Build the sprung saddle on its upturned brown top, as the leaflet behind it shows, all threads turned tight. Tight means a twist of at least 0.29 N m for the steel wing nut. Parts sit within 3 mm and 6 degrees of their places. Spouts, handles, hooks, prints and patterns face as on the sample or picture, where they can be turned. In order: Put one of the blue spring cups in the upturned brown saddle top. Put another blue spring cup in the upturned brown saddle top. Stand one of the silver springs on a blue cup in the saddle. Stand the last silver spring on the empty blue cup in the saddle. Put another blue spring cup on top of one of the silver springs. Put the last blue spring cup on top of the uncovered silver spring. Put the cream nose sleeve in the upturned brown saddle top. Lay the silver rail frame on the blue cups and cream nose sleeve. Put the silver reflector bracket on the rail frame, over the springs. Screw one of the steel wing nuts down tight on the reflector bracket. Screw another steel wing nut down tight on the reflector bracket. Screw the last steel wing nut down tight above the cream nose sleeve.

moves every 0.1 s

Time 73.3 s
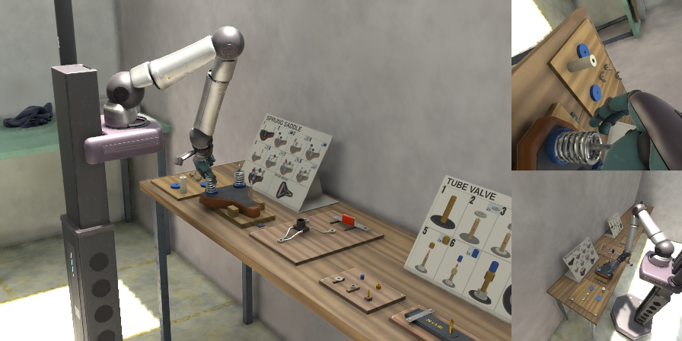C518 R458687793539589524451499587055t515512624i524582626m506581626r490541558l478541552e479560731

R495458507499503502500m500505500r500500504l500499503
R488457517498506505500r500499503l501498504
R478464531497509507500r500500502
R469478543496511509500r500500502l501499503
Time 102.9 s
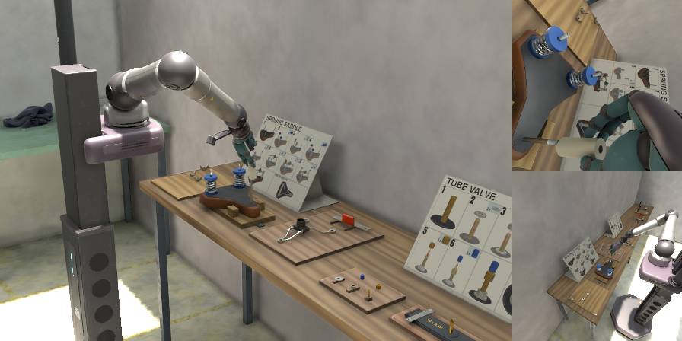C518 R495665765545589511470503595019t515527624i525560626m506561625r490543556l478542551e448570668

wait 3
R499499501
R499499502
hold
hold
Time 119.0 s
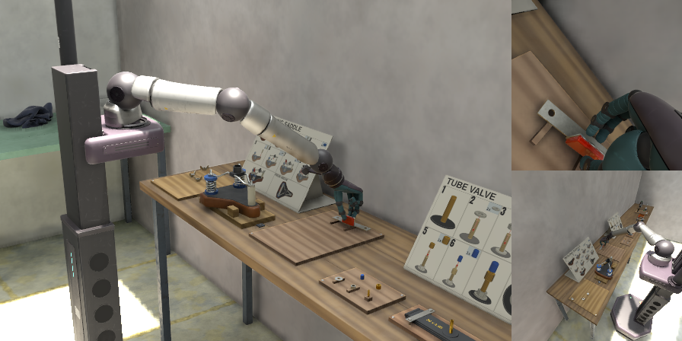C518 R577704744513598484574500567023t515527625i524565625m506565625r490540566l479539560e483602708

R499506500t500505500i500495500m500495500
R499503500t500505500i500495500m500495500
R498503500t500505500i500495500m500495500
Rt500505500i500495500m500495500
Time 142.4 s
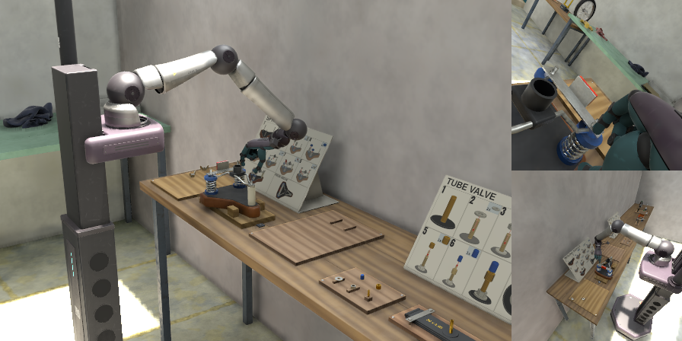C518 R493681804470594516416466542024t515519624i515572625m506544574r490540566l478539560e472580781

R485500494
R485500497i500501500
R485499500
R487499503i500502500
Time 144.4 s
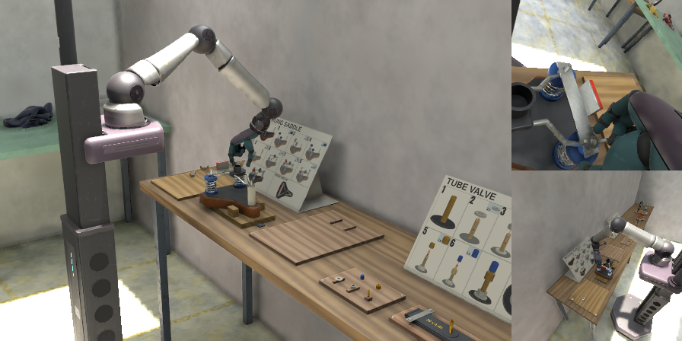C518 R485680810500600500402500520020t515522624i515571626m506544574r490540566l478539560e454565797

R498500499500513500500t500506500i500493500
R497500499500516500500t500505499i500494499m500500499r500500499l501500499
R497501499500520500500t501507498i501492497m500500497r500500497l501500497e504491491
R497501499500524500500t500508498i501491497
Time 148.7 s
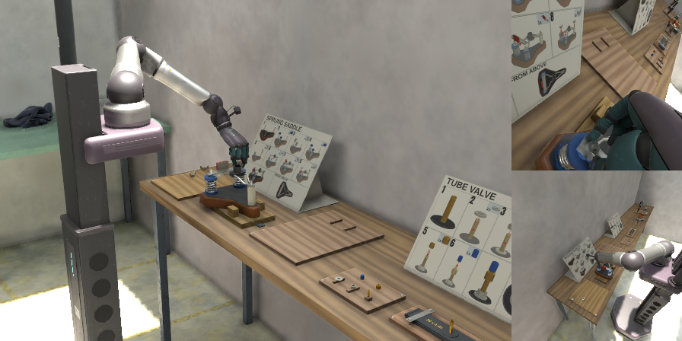C518 R484680811501600502574501433005t505532623i517561626m506544573r490540564l479540558e389578820

hold
hold
R500499499500500500500
hold
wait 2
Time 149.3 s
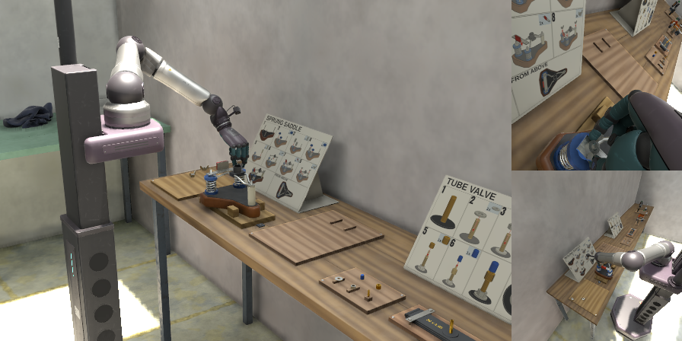C518 R484680811501600502575501434005t505532623i517562626m506544573r490540564l479540558e388577820

R500500496498493501500t510500501i499500500
R499500493497481501500t510496501i498504500r500500501l500500501
R499500492498468501500t510490501i498509500m500500501
R500500493498459501500t508488501i498512500r500500501
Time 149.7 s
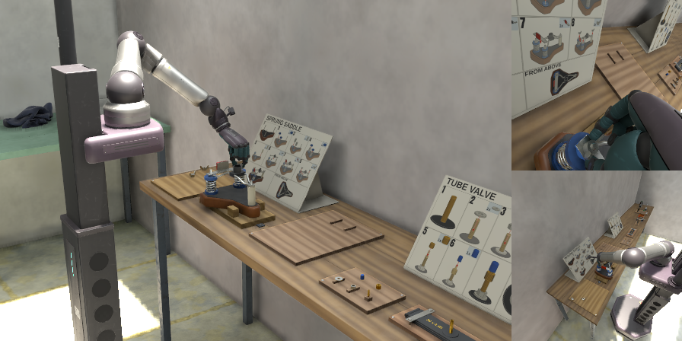C518 R484680811500600501588500453011t512527624i517563625m506544573r490540565l478540559e390573819

R500499493499451501500t506488500i498513500m500500501r500500501l501500501
R501497494499445500500t502494500i498511500
R501492498501441500500t500499500i499504500
R499487500501440500500i500499500e590445446
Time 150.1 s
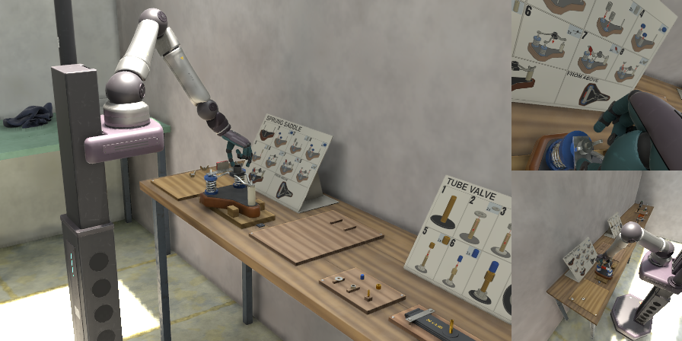C518 R485680809499600499599501513022t518523624i515576625m506544574r490540566l479539560e412553810

R497480501502441500500t495497500e581452438
R497474504502444500500
R494476511502458500500t500499500
R491482521502471500500
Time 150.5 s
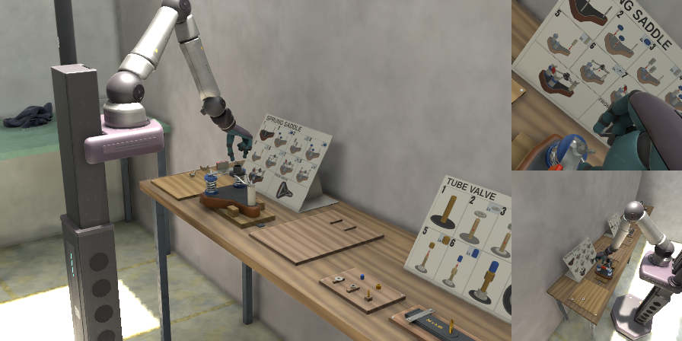C518 R483672811500600499575501566025t515519624i515574625m506544574r490540566l479539560e435539791

R483491537501479500500
R478498550501481500500
R473504558501480500500
R471508562501479500500
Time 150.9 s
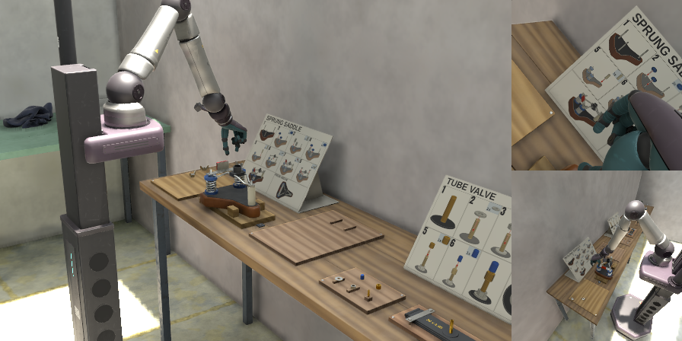C518 R476672828500600500558500581025t515519624i515574625m506544574r490540566l479539560e435537790

R470511563501478500500
R470512563500478500500e504519515
R471514562500478500500e509522514
R471515562501478500500e514525513
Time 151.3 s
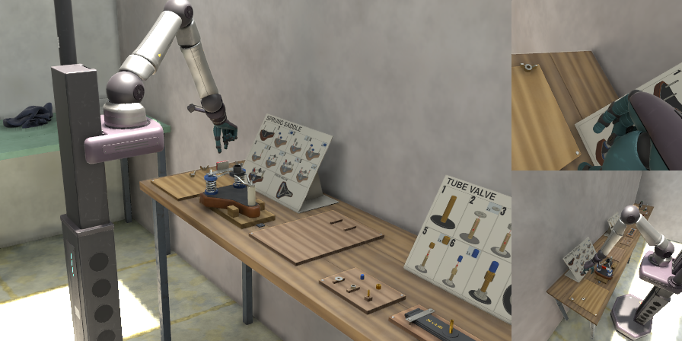C518 R466677849500600499535501594025t515519624i515574625m506544574r490540566l479539560e436543795

R471517561501478500500e523530510
R471518560501478500500e533535505
R472520557500479500500e544544498
R473520555501479500500
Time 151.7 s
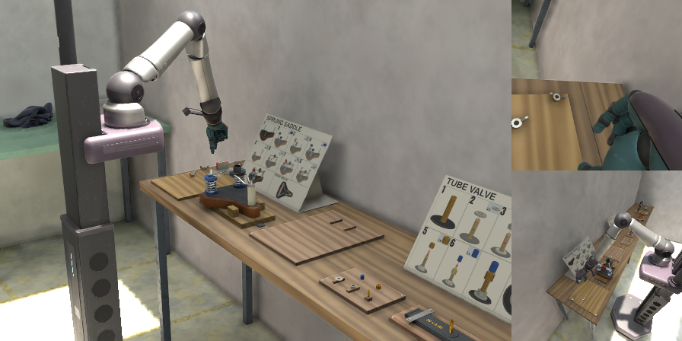C518 R456684870500600499510501599025t515519624i515574625m506544574r490540566l479539560e445554797

R475522555501480500500
R476523556502480500500
R479528553501480500500
R480534547501480501500
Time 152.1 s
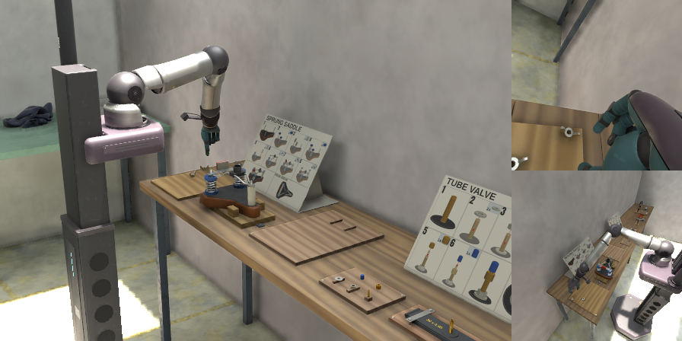C518 R448692889501600499486501599025t515519624i515574625m506544574r490540566l479539560e464583792

R485537532501484501500
R490536517501489501500
R495526505501494500500
R498514500
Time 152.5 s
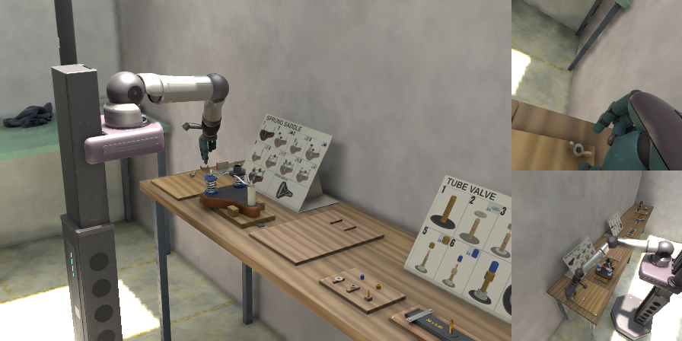C518 R445703896500600500474500596025t515519624i515574625m506544574r490540566l479539560e464607794

hold
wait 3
R499499498
R498498499
hold
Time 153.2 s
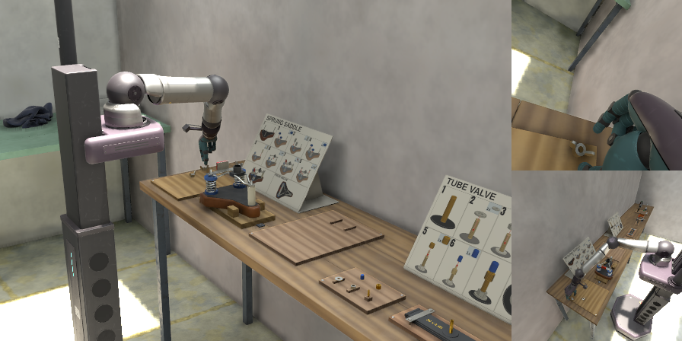C518 R445704896500600500473500596025t515519624i515574625m506544574r490540566l479539560e464608794

hold
hold
R499502499500497500500t500502500i500498500
R499507499500495500500t500505500i500495500
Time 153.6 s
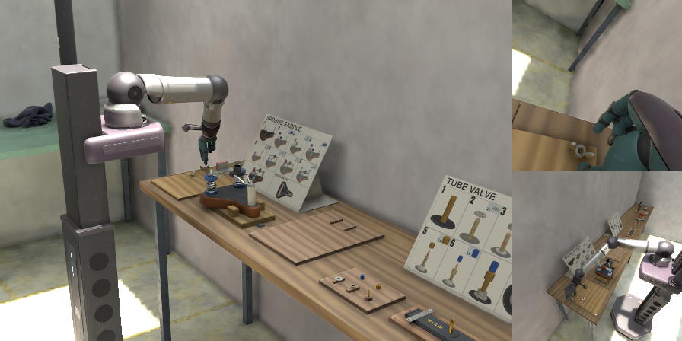C518 R444704896500600500473500596024t515520624i515574625m506544574r490540566l479539560e464608794

R499511498
R500513498t500504500i500495500
R500512498500499500500t500504500i500495500
R500511498t500504500i500495500
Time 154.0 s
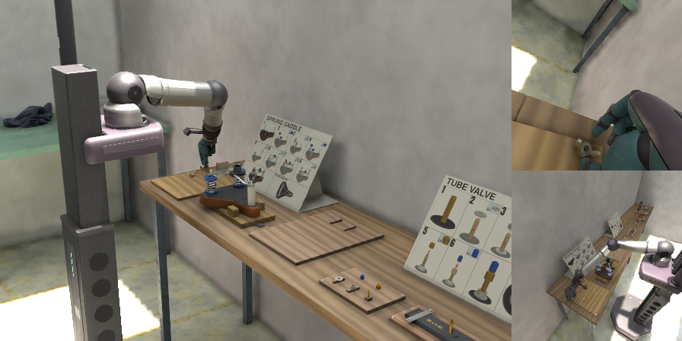C518 R444708896500600500469500595016t515525624i515568625m506544574r490540566l479539560e463613793

R499509499t500504500i500495500
R499507499t500504500i500495500
Rt500504500i500495500
Rt500504500i500494500
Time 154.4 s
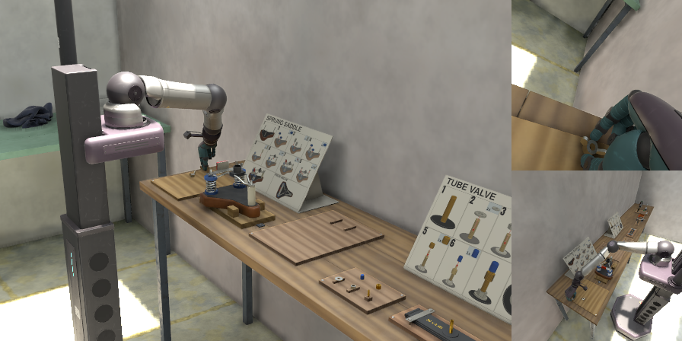C518 R444711896500600500469500595008t515530624i516562626m506544574r490540566l479539560e462616794

Rt500504500i501494500
Rt500501499i500498499
Rt500505498i501496498m500500498r500500498l500500499
Rm500500497r500500497l500500497
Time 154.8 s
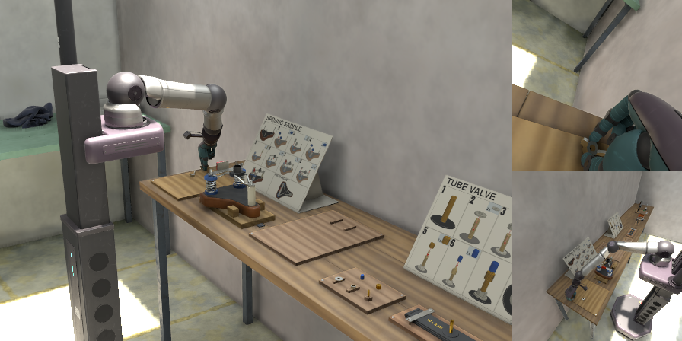C518 R444711896500600500469500595006t515531624i516559625m506544574r490540566l479539559e462616794

Rt500506499i500495499m500500497
Ri500495499m500500497r500500497l500500498
R500493496
R501484492m500500498r500501498l500501498
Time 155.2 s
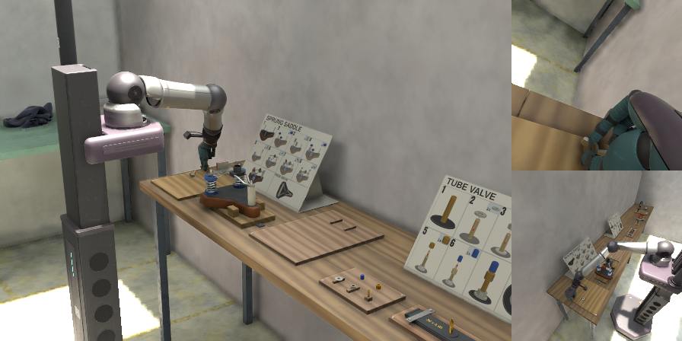C518 R444711896500600500469500595005t515532624i516559626m506544570r490540562l479540556e462616794

R503474481501502500500
R505468465501503500500e526454477
R507466450500504500500e528442472
R508467440500504500500e524435469
